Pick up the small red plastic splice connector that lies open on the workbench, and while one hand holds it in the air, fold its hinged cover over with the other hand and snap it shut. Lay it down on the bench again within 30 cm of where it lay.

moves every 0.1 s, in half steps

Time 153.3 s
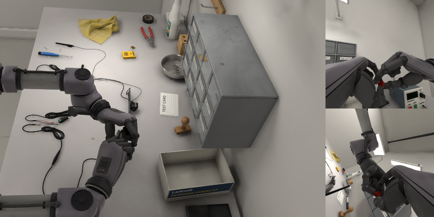C546 R497678378556547568487424564009t514529623i522562625m505543567r488541560l473538555e401648316 L499681377537555425421561506005t516468608i522442610m505455563r488457556l472460551e386648409

R496498497i500502501m500501506r500499505l500500504
R491494491t500501501r500499504l500500503
R482488482m500501503
R473484475t500501500r500500502
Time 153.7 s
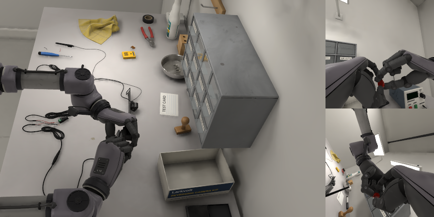C546 R495677376556547568487424564011t515528625i522564626m505543573r489540565l473538559e398648314 L499681377537555425421561506005t516468608i522442610m505455563r488457556l472460551e386648409

R468482466501500502500r500500501 L497500504
R470482457 L492500515
R467480440502498504500 L482500528504500503500
R460476426502498504500 L471500545510500506500
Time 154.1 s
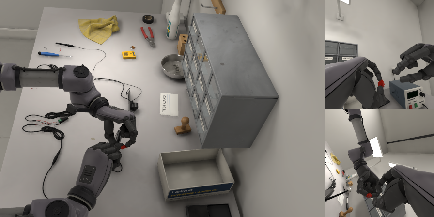C546 R488673366555548568488424564011t515529624i522564626m505544574r489540566l473538559e390648305 L497681381536556426421561507005t516468608i522442610m505455563r488457556l472460551e384648411

R458474422502498504500 L456500561516498510500
R463476431502498504500 L443500576526494517500
R475484457 L441502581532490520500
R487492477501500502500 L443504585533484522500
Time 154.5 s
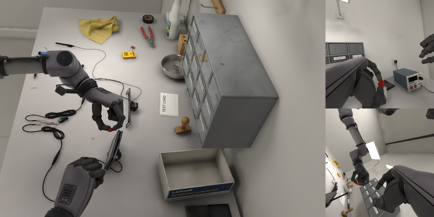C546 R480668352553549569489423563011t515529624i522564626m505544574r489540566l473538559e383645287 L485681397532572438414549513005t516468608i522442610m505455563r488457556l472460551e371648417

R497498493 L447510588532478525500
L448516591533472527500
L456522590532468525500
L462528591529466524500
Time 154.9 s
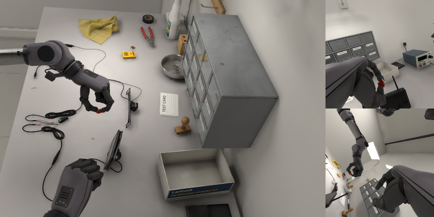C546 R480667351552549569489423563011t515529624i522564626m505544574r489540566l473538559e383644285 L474685417526589462405530505005t516468608i522442610m505455563r488457556l472460551e360645419

L466538592526464523500
L473550588526464521500
L479564581527464518500
L486576573525468515500
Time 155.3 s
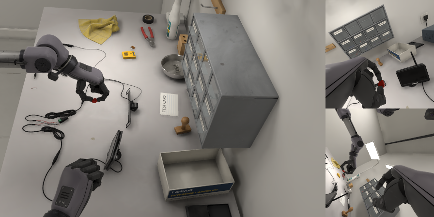C546 R480667351552549569489423563011t515529624i522564626m505544574r489540566l473538559e383644285 L468696437518597485403516483005t516468608i522442610m505455563r488457556l472460551e357645420

L494586561519474513500
R500500500 L497598550518478514500
L501594535514486511500
L503592521509490509500
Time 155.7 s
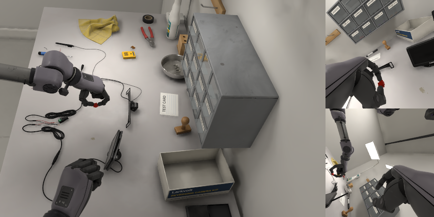C546 R480667351552549569489423563011t515529624i522564626m505544574r489540566l473538559e383644285 L467716449510599499405510470005t516468608i522442610m505455563r488457556l472460551e364646421

L503574512504494509500
L503560505
L501542502500498504500
L498534501500498504500
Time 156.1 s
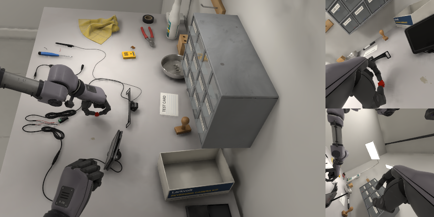C546 R480667351553549569489423563011t515529624i522564626m505544574r489540566l473538559e383644285 L467728451506600501406506467005t516468608i522442610m505455563r488457556l472460551e372648421

L501526502
L501518502499500503500
L500514500
L500512500501500502500
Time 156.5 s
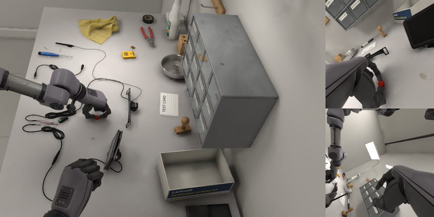C546 R480667351552549569489423563011t515529624i522564626m505544574r489540566l473538559e383644285 L467734451503600501406503467005t516468608i522442610m505455563r488457556l472460551e375648422

Lt501495498i500506497
L499506498t500500501i500501500
Lt500501501i500499500
Lt500501501
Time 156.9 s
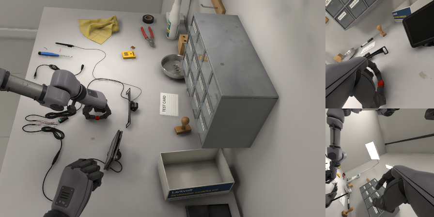C546 R480667351552549569489423563011t515529624i522564626m505544574r489540566l473538559e383644285 L467734451503600501406503467006t515469608i522441610m505455563r488457556l472460551e375648422

Lt500501500i500499500
Lt500502500i500499500
Lt500506501i500494500m500500501
Lt500509501i501489500m500501505r500502504l500501504
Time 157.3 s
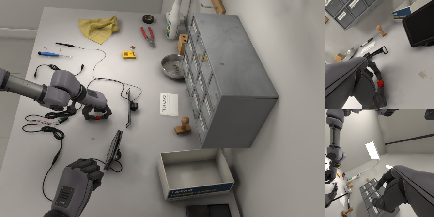C546 R480667351552549569489423563011t515529624i522564626m505544574r489540566l473538559e383644285 L467734451503600501406503467012t515473608i522437610m505455563r488457556l472460551e375648422

Lt500509501i501489500m500502507r500503506l501502505
Li501494500m500502508r500503507l501502506
Lt500502501i500501500m500500507r500501507l500501505
Lt501499500i500503499r500500504
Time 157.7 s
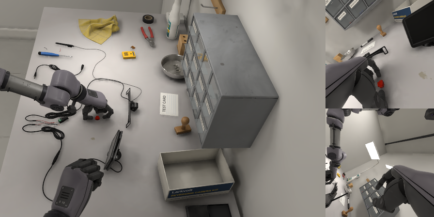C546 R480667351552549569489423563011t515529624i522564626m505544574r489540566l473538559e383644285 L467734451503600501406503467020t515478608i523431610m505457573r489460565l473463558e375648422

Lt501495499i500506498m500499500r500499500l500499500
Lt501491498i500508497m500500497r500500497l500500497
Lt501490498i500508497r500500497
L501494502m500500497r500500497l500500498
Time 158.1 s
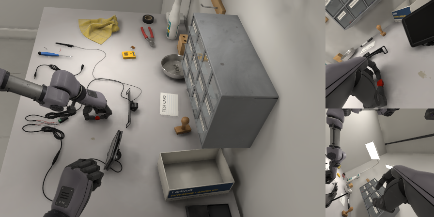C546 R480667351552549569489423563011t515529624i522564626m505544574r489540566l473538559e383644285 L467735451503600501406503467006t516469606i522439606m505457571r489460563l473462556e375648422

L501480502t499505502i500494503m500500503r500500503l500500503
L498462501501500497500i501492504
L495442503499502494500t499507502i501492503
L488422508497502490500t500502501i500498501
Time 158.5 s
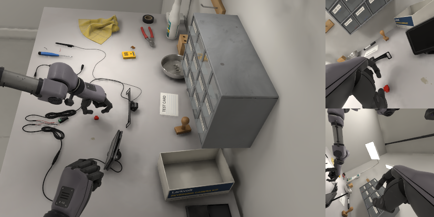C546 R480667351552549569489423563011t515529624i522564626m505544574r489540566l473538559e383644285 L466724451506600500406506467017t515475608i523431610m505457574r489460566l473462559e370647422

L482404518496504487500
L476406529491504480500i500501500
L474428543483504473500
L478454551476500474500
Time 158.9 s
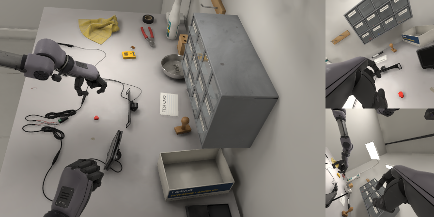C546 R480667351552549569489423563011t515529624i522564626m505544574r489540566l473538559e383644285 L462706458523597491407519468016t516475609i523432610m505457574r489460566l473462559e355643433

L483478548477496480500
L491494533482496486500
hold
L499502503497498499500
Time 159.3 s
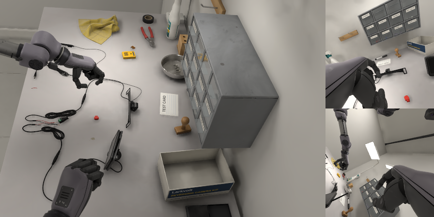C546 R480667351552549569489423563011t515529624i522564626m505544574r489540566l473538559e383644285 L460705463531593482409523464016t516475609i523432610m505457574r489460566l473462559e350638445

hold
hold
hold
hold
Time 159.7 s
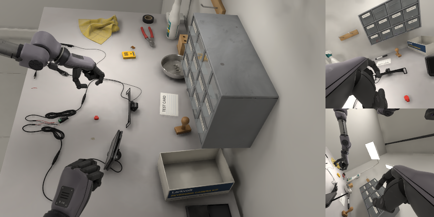C546 R480667351552549569489423563011t515529624i522564626m505544574r489540566l473538559e383644285 L460705463531593482410522463016t516475609i523432610m505457574r489460566l473462559e350638445

hold
hold
hold
hold
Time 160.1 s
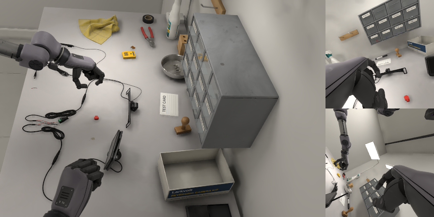C546 R480667351552549569489423563011t515529624i522564626m505544574r489540566l473538559e383644285 L460705463531593482410522463016t516475609i523432610m505457574r489460566l473462559e350638445

done
